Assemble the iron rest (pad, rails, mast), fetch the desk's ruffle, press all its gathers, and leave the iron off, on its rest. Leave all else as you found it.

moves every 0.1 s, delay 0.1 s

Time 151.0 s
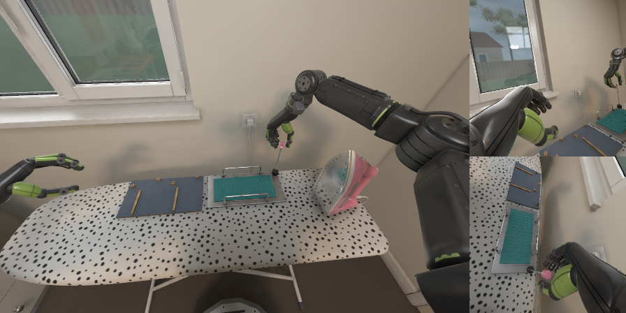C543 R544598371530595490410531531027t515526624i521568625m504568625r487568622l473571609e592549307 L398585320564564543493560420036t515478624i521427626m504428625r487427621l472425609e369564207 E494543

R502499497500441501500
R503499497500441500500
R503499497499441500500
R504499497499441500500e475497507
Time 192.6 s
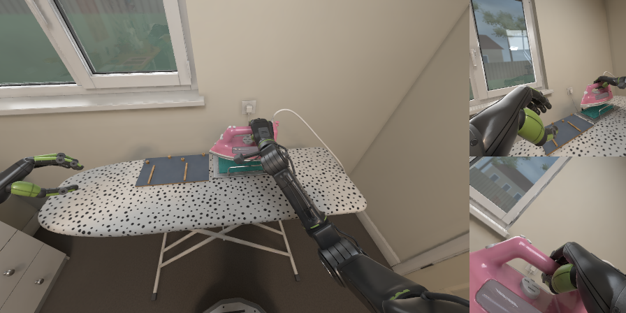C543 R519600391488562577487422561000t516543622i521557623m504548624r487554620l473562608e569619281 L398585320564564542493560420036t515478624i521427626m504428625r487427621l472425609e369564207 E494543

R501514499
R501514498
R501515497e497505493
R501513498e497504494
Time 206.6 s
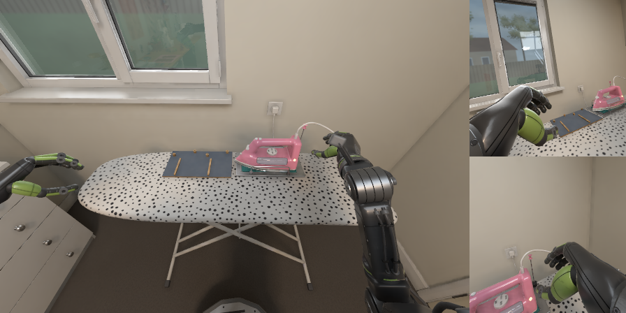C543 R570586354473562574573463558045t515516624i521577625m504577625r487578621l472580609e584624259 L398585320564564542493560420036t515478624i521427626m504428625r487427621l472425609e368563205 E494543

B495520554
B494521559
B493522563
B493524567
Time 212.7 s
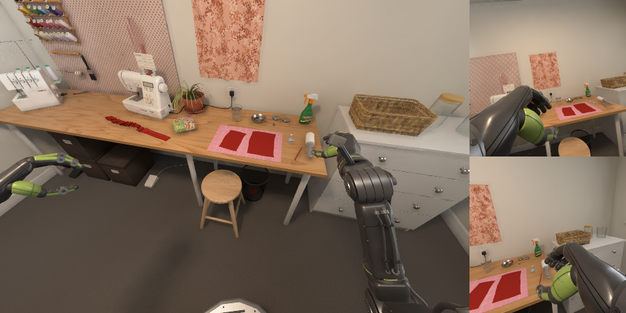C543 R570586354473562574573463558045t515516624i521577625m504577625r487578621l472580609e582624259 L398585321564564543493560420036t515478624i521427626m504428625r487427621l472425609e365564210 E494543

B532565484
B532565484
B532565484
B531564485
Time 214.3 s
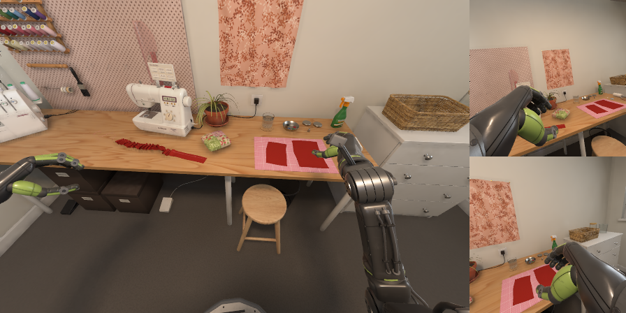C543 R570586354473562574573463558045t515516624i521577625m504577625r487578621l472580609e586624257 L399585321564564542493560420036t515478624i521427626m504428625r487427621l472425609e369563208 E494543

B512525494
B510520495
B507515496
B504510498
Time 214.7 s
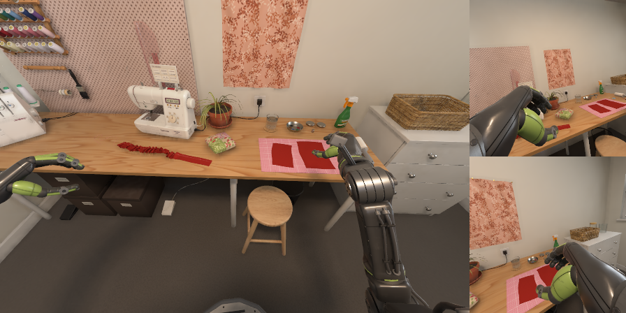C543 R570586354473562574573463558045t515516624i521577625m504577625r487578621l472580609e586624257 L399585321564564542493560420036t515478624i521427626m504428625r487427621l472425609e369563208 E494543

hold
B502503500
B503506499
B505511497
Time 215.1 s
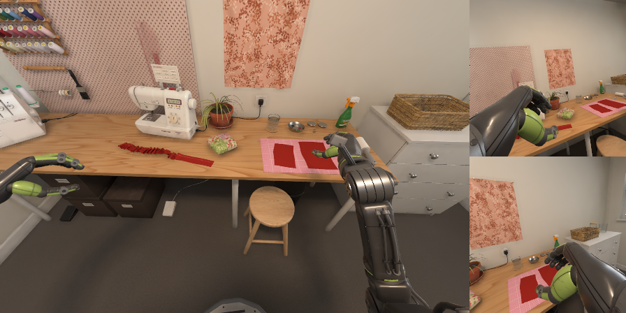C543 R570586354473561574573463558045t515516624i521577625m504577625r487578621l472580609e585624258 L399585321564564543493560421036t515478624i521427626m504428625r487427621l472425609e368564208 E494543

B508516496
B511522495
B513528493
B515532492
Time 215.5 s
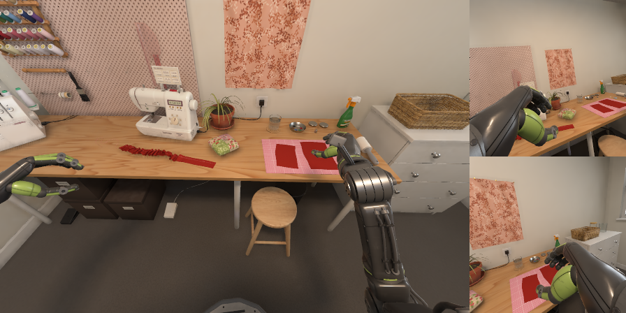C543 R569586354473562574573463558045t515516624i521577625m504577625r487578621l472580609e583624258 L398585321564564543493560421036t515478624i521427626m504428625r487427621l472425609e366564209 E494543

B517536491
B520540490
B522545489
B523548489
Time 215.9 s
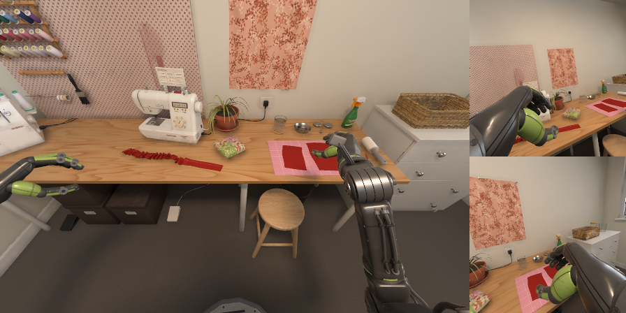C543 R569586354473561574573463558045t515516624i521577625m504577625r487578621l472580609e585624258 L398585321564564543493560421036t515478624i521427626m504428625r487427621l472425609e368564208 E494543

B525551488
B527554487
B528558486
B529560485
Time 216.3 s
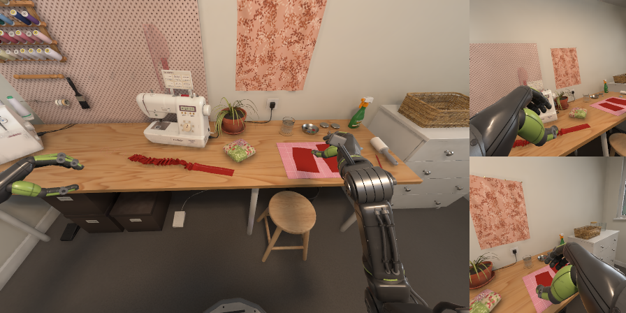C543 R570586354473562574573463558045t515516624i521577625m504577625r487578621l472580609e582624259 L398585321564564543493560421036t515478624i521427626m504428625r487427621l472425609e365564210 E494543

B530561485
B530562485
B531563485
B532565484
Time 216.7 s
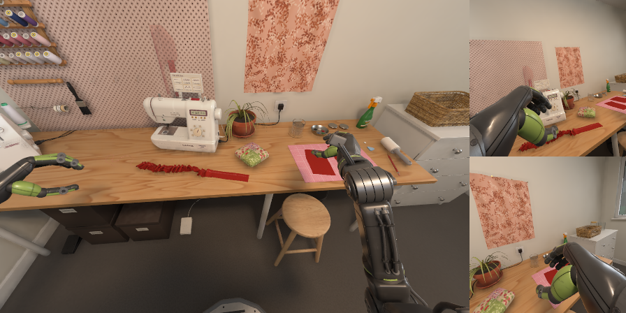C543 R570586354473562574573463558045t515516624i521577625m504577625r487578621l472580609e582624259 L398585321564564543493560420036t515478624i521427626m504428625r487427621l472425609e365564210 E494543

B532565484
B531564484
B531564485
B531563485
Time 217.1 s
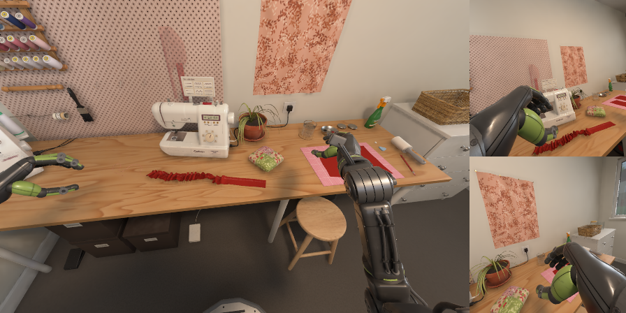C543 R570586354473562574573463558045t515516624i521577625m504577625r487578621l472580609e586624258 L398585321564564543493560420036t515478624i521427626m504428625r487427621l472425609e369564208 E494543

B530560486
B529559486
B527556486
B526554486
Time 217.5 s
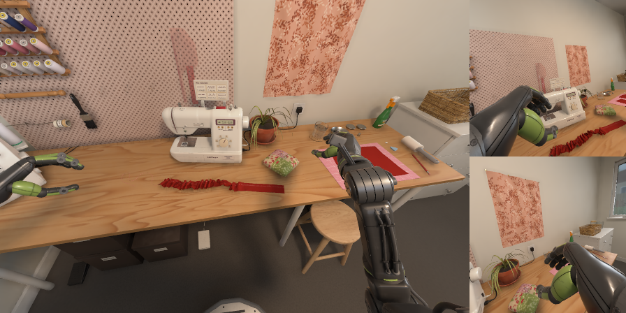C543 R570586354473562574573463558045t515516624i521577625m504577625r487578621l472580609e586624258 L399585321564564542493560420036t515478624i521427626m504428625r487427621l472425609e369563208 E494543

B524551488
B523547489
B521543490
B519539490
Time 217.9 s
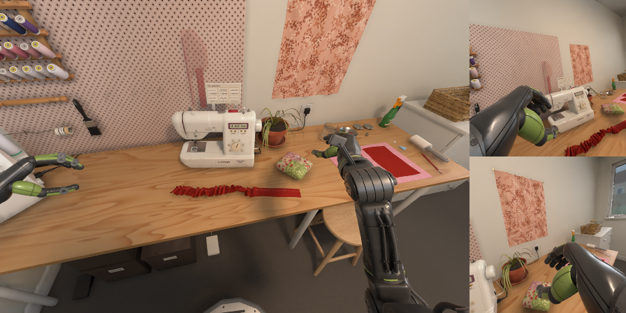C543 R570586354473562574573462558045t515516624i521577625m504577625r487578621l472580609e584624258 L399585321564564542493560420036t515478624i521427626m504428625r487427621l472425609e367563209 E494543

R503500499 B517535491
B515531493
B512526494
B510521495
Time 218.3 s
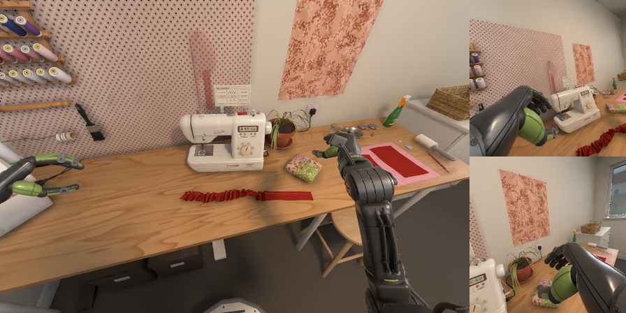C543 R570586354473562574573463558045t515516624i521577625m504577625r487578621l472580609e585624257 L399585321564564542493560420036t515478624i521427626m504428625r487427621l472425609e368563208 E494543

B508516496
B505511498
hold
hold
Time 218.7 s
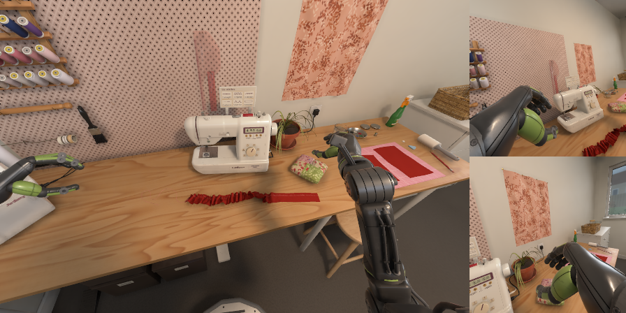C543 R570586354473562574573463558045t515516624i521577625m504577625r487578621l472580609e587624257 L399585320564564542493560420036t515478624i521427626m504428625r487427621l472425609e369563207 E494543

hold
hold
hold
hold
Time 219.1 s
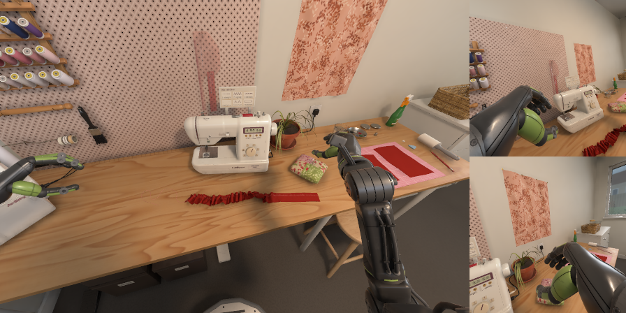C543 R570586354473562574573463558045t515516624i521577625m504577625r487578621l472580609e585624258 L398585321564564543493560421036t515478624i521427626m504428625r487427621l472425609e368564208 E494543

Lt500502500i500498500m500501499
Lt500509502i499489502m500512493r501507498l501502500
Lt500521502i497477501m501522478r502525484l503516496
Lt500528499i495472498m502526460r502533463l506532480
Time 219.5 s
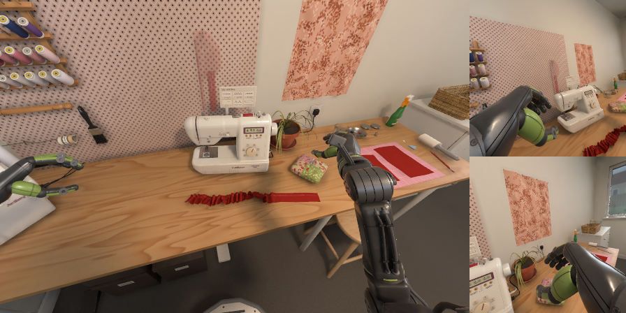C543 R570586354473562574573463558045t515516624i521577625m504577625r487578621l472580609e586624258 L398585321564564543493560420038t515481625i521424626m504431623r487428621l472426609e369564208 E494543

Lt500525497i495478496m502515461r502524453l506532462
Li497488497r500509463l502519459
Lm500502491r500501484l501505471
Lm500501494r500500497l500500487
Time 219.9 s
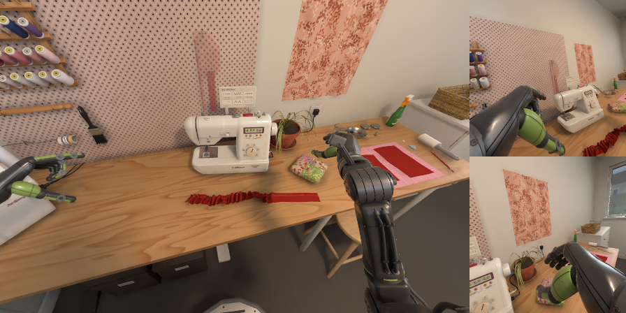C543 R570586354473562574573463558045t515516624i521577625m504577625r487578621l472580609e586624258 L398585321564564543493560420071t515511623i515395624m506455580r490460573l478462573e369564208 E494543

Lr501500498l501500496
Rt500499500i500502500m500499500 Lr501500498l501500498
Rt500492501i499510501m500489495r500492498l500498500
Rt500482501i497519501m501472476r501477487l503481496 Lr500500498
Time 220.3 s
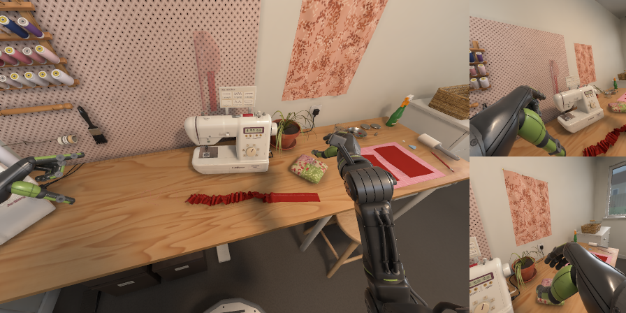C543 R570586354473562574573463558046t515516624i521578625m504576625r487578621l472580609e586624258 L398585321564564543493560420072t515512623i515395624m506456574r490461568l479461560e369564208 E494543

Rt500478500i495524499m502471461r502463463l506463480
Rt500479498m501480459r502472455l506462459
Ri498510497m501493476r502486464l503478457 Lr500499499
Ri499503499m501498488r501497483l500496473
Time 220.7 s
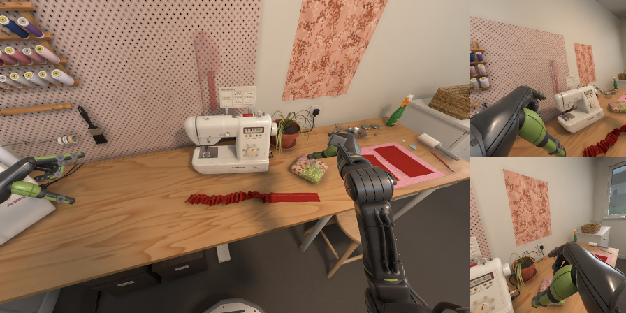C543 R570586354473562574573463558065t515494625i517602625m505546588r489542588l478544590e586624258 L398585321564564543493560420072t515512623i515395624m506456574r490460567l479461560e369564208 E494543

Ri499503499m500499494r500499495l500500491
Rr500500494l500501496
hold
Rr500500498l501500498
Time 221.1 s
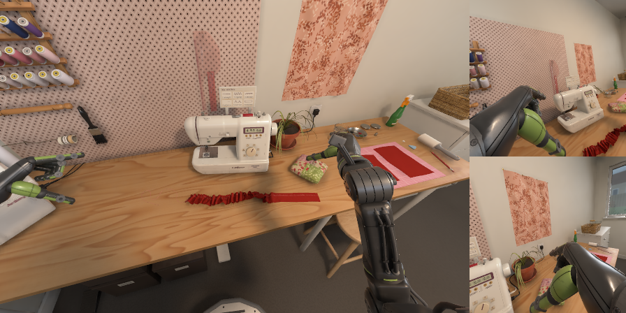C543 R570586354473562574573463558071t515488623i515605624m506544575r490540570l478538563e586624258 L398585321564564543493560420072t515512623i515395624m506456574r490460566l479461560e369564208 E494543

Rr500500499l501500499 Le501505498
Le502512499
Le503517499
L501499499e503517500
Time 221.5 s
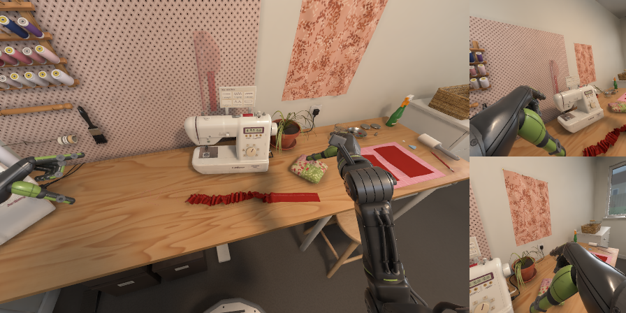C543 R570586354473562574573463558071t515488623i515606624m506543574r490540567l479539560e586624258 L398585321564564543493560421072t515512623i515395624m506456574r490460566l479461560e369568208 E494543

Le504519500
Le505522501
Le506523502
Le507525503
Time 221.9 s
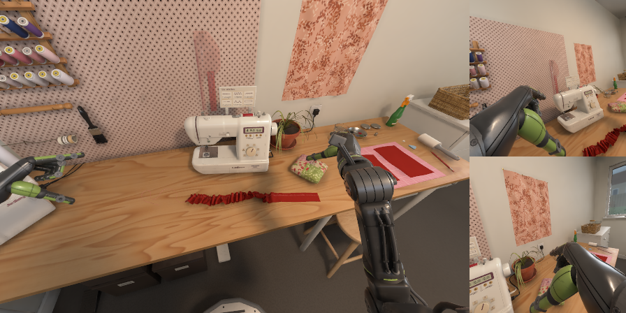C543 R570586354473562574573463558071t515488623i515606624m506543574r490540567l479539560e586624258 L398585321564564543493560421072t515512623i515395624m506456574r490460566l479461560e371574208 E494543

Le509527504
Le510529506
L502499499e511529508
Le512529510
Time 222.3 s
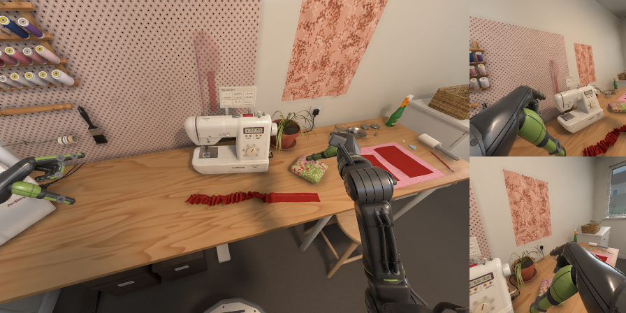C543 R570586354473562574573463558071t515488623i515606624m506543574r490540567l479539560e586624258 L398585321564564543493560421072t515512623i515395624m506456574r490460566l479461560e375589211 E494543

Le515531513
L501499499e516531516
Le515527517
hold
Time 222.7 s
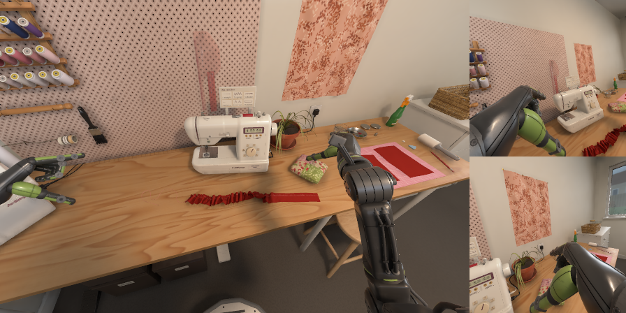C543 R570586354473562574573463558071t515488623i515606624m506543574r490540567l479539560e586624258 L398585321564564543493560421072t515512623i515395624m506456574r490460566l479461560e382602217 E494543

Le504505505
hold
hold
hold
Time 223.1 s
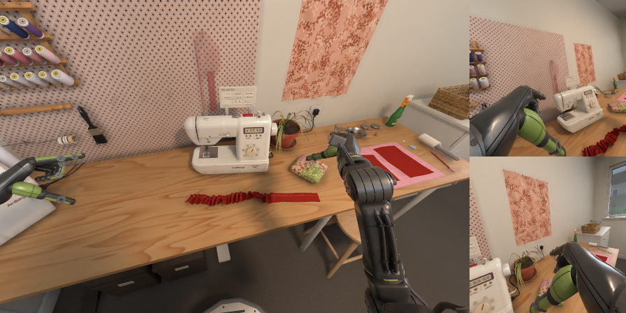C543 R570586354473562574573463558071t515488623i515606624m506543574r490540567l479539560e586624258 L398585321564564543493560421072t515512623i515395624m506456574r490460566l479461560e383603218 E494543

R498506499497502500500t500512502i500494502 L501502501498497499500t500493501i500506501
R494513498494505500500t500516502i500489502 L501505502496493499500t500488501i500512501e496493488
R489521498490507499500t500515501i500488502 L502508503495489499500t500487501i500512501e493486479
R485526497487509499500t500510500i500489500 L502510504494485498500t500487500i500508499e491479476
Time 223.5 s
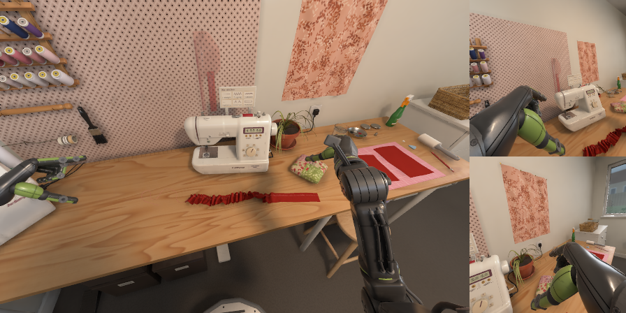C543 R568589354476565572575465557059t515497625i515600625m506543574r490540567l479539560e583625259 L398586321562565544497558419062t515506624i515402626m506456574r490460566l479461560e382602215 E494543

R484529497485510499500t500508499i500491499 L502512505492483498500t500487500i500509499e488470475
R483531497485511499500t500512499i500491499 L502513505492483498500t500487500i500511500e483458479
R483532497486510499500t500512500i500489500 L502512505492483498500t500487500i500513500e483456485
R484531497489509500500t500511500i500487500 L504512505493484498500t500489500i500513500e488468495
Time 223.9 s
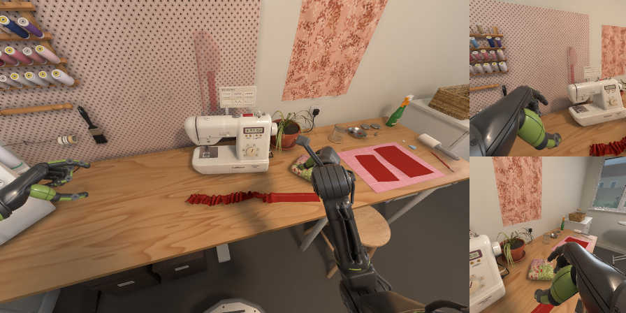C543 R562603353487579560582475551039t515510624i515586625m506543574r490540567l479539560e574627264 L398592324553568550519549415040t515490624i515415625m506456574r490460566l479461560e377589206 E494543

R484533497491508501500t500501500i500497500 L505511505493484498500t500498500i500503500r500500499e495489502
R484535497493507502500t501509499i501489499m500500498r500501498l500500498 L504512505492484498500i500502500r499500500e499504507
R484533497495506503500t500501500i500496500m500500501r500501500l500500499 L501510506493483498500t500498500i500503500e493490510
R486529497498505504500t500502500m500500501l500500501 L500510506493484498500i500504500e486470515
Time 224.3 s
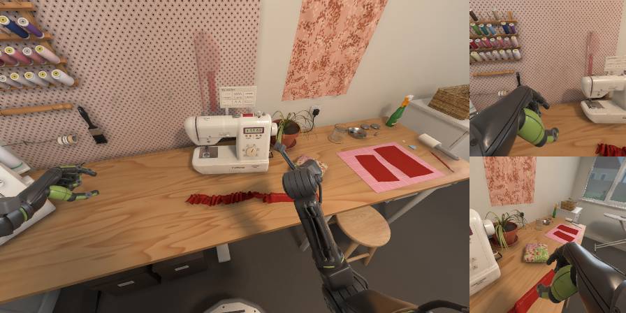C543 R554620351493587549589484543022t515521624i516574625m506543573r490540566l479539559e563629262 L399599326541573554543537417028t515484624i515424625m506456574r490460566l479461560e373580207 E494543

R486529497500504505500t500509498i500491498m501500500r500500499l500501500e494504488 L502511505493484498500t500495500e483459520
R484533497501503505500t500499500i499500500m500501500r500499500l500500501e505503489 L503510506493483498500t500497500i500504500r501500500e485457528
R484536497503503506500t500499500e513501491 L504511507493483498500t500499500i499500500e487458536
R483537497504503507500m500500501r500500501e515500492 L505512507493484498500
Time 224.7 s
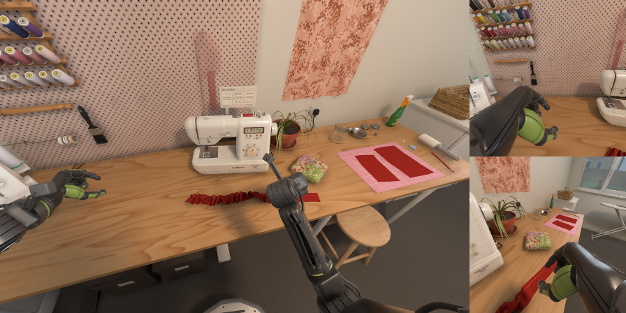C543 R547633350490586550592490537016t515525623i515569625m506544574r490540566l479539559e564631257 L400604329531578554562527426021t515479624i515429625m506456574r490460566l479461560e367562219 E494543

R483537497504503507500e510500492 L508514507494484498500i500499500
R482538497505503507500e506501492 L510516508494485498500e501467553
R484535497505503507500e504501494 L513517508495486497500e505478553
R488527497503502506500e500501495 L517518508496488497500e509488551
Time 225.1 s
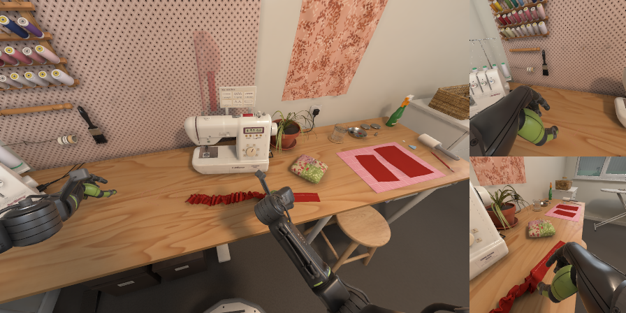C543 R538650349484581556595497532021t515522624i515572625m507544575r490540566l479539560e567631254 L402611332521582553578518440022t515479624i515428626m506456574r490460566l479461560e367548240 E494543

R492516497502501504500e497501495 L519519507497490497500e511496548
R497507498 L520519506497491497500e512502542
R500501499 L522518506498492498500e513512538
L524520506499493498500e513518535
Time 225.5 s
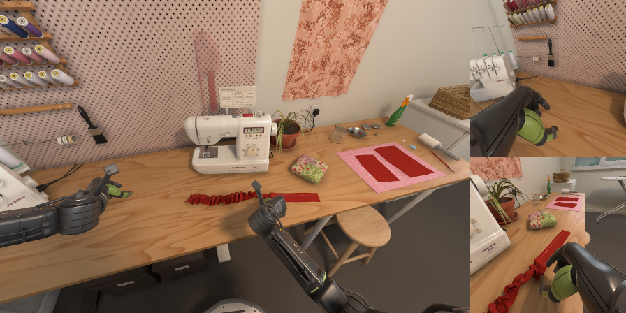C543 R535657349481579559595500531021t515522624i515572625m507544575r490540566l479539560e566631252 L409619335517584552586513451022t515479624i515428626m506456574r490460566l479461560e370548255 E494543

Re500499500 L525521507499494497500e514523531
L527521507500495497500e517527529
L530523507500495497500e517532526
L532523507501496497500e519535523
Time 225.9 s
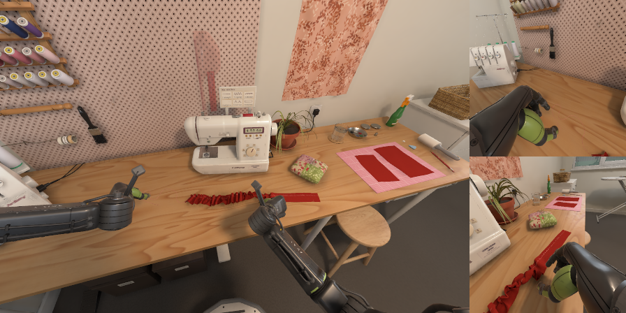C543 R535657349481579558595500531021t515522624i515572625m507544575r490540566l479539560e566631252 L421630339516584553591508460022t515479624i515428626m506456574r490460566l479461560e379561271 E494543

L533525507501497497500e522539520
L534525507502497497500e523543515
L533525507502497497500e525546510
L533525507502497497500e526546506
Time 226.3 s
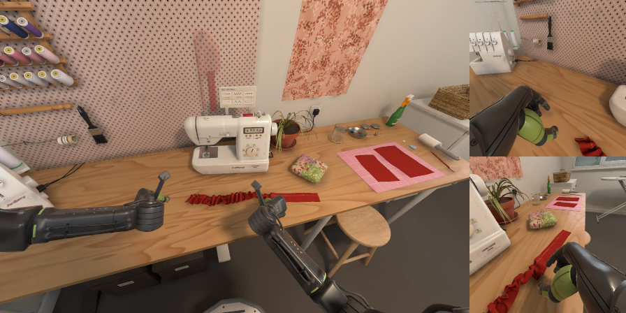C543 R535657349481579558595500531021t515522624i515572625m507544575r490540566l479539560e566631252 L433640342517582554593505464022t515479624i515428626m506456574r490460566l479461560e386574277 E494543

L534525507502497497500e529546503
L534525507502497497500e532543501
L530522507502497498500e530536499
L524518505502498498500e525529497
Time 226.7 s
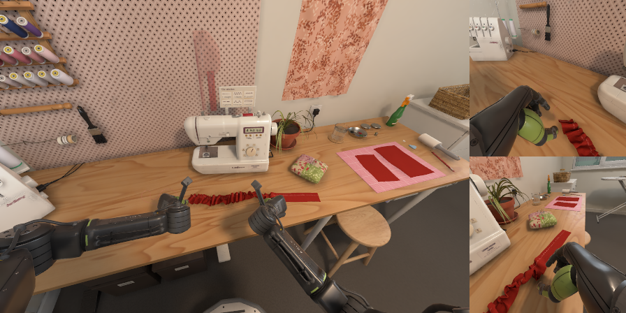C543 R535656349481579558595500531021t515522624i515572625m507544575r490540566l479539560e566631252 L448651345518580557595501469022t515479624i515428626m506456574r490460566l479461560e398594279 E494543

L516512502e517520496
L507504501
hold
L500499499500500500500
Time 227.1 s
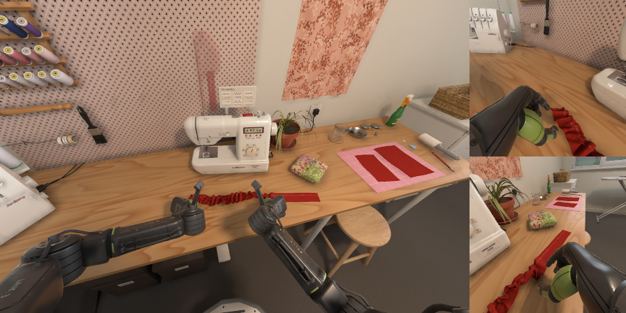C543 R535656349481579558595500531021t515522624i515572625m507544575r490540566l479539560e566631252 L455656347518579559596500471022t515479624i515428626m506456574r490460566l479461560e406602278 E494543

hold
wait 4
R499498499 L499499500
hold
hold
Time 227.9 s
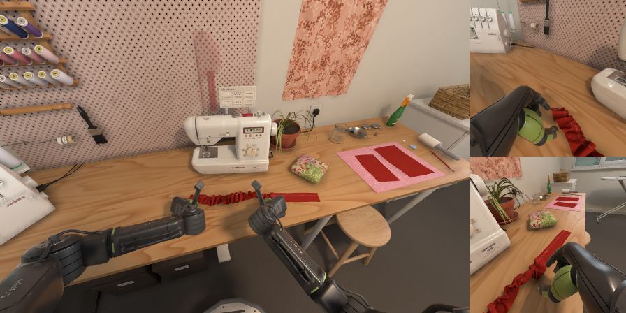C543 R535656349481579558595500531021t515522624i515572625m507544575r490540566l479539560e566631252 L455657347518579559596500471022t515479624i515428626m506456574r490460566l479461560e406602278 E494543

hold
R500504507e503497510 L499503507e504505499
R499508515e505495519 L499507515e509509498
R500512520e501495520 L499512520500499500500
